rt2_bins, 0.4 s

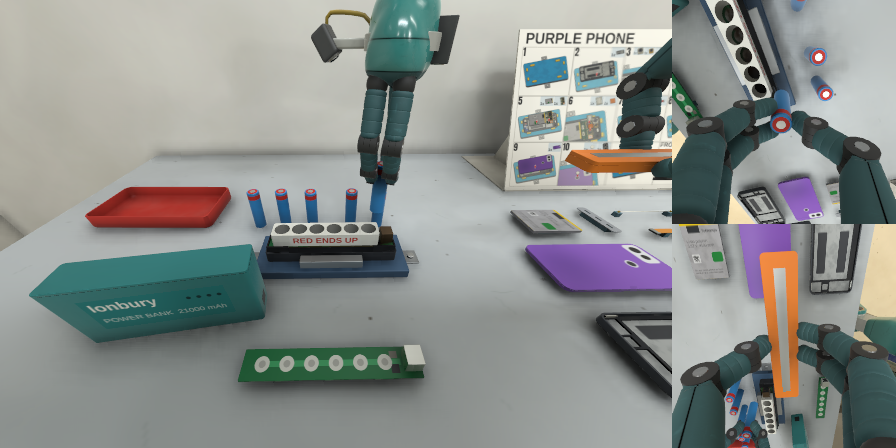R 367 -263 171, -1 1 -100, -100 -2 1, 18, tips 0 -18 145, 12 17 145, -12 17 145. L 443 -58 124, -2 0 -100, 93 -37 -2, 9, tips 0 13 145, 12 -14 146, -12 -11 145. Base. Head 0 38. Camera 191 0 236, 79 0 -62, 0 -100 0

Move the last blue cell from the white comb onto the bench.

0 128 128 128 128 128 128 247 128 128 128 128 128 128 128 128 128 165 87 101 128 128 128 255 128 128 128 128 128 128 128 128 128 128 128 128 128 128
